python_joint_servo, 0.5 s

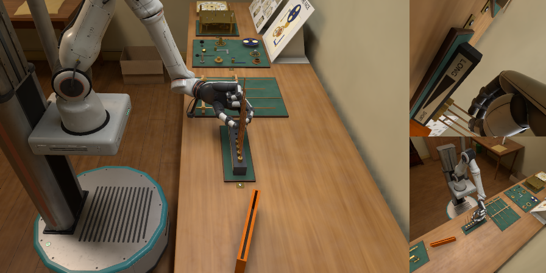R joints -16 26 134 -153 97 44, 603 -114 120, 24 -97 3, 97 24 1, 3, tips 21 53 176, 34 77 178, 9 78 178, -15 61 79, -31 59 72. Torso joints 430. Base. Camera 497 -870 743, 0 74 -67, 100 1 1
arm.servo_j([-0.286, 0.456, 2.343, -2.665, 1.686, 0.761])
arm.gripper.move(0.003)
arm.move_thumb(0.021, 0.053, 0.176)
arm.move_index(0.034, 0.077, 0.178)
arm.move_middle(0.009, 0.078, 0.178)
arm.move_ring(-0.015, 0.061, 0.079)
arm.move_little(-0.031, 0.059, 0.072)
torso.move(0.430)
base.move(0.000, 0.000, 0.000)

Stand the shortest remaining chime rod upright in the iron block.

arm.servo_j([-0.360, 0.327, 2.379, -2.535, 1.552, 0.720])
arm.gripper.move(0.008)
arm.move_thumb(0.021, 0.052, 0.176)
arm.move_index(0.034, 0.081, 0.178)
arm.move_middle(0.009, 0.081, 0.178)
arm.move_ring(-0.015, 0.058, 0.088)
arm.move_little(-0.031, 0.056, 0.079)
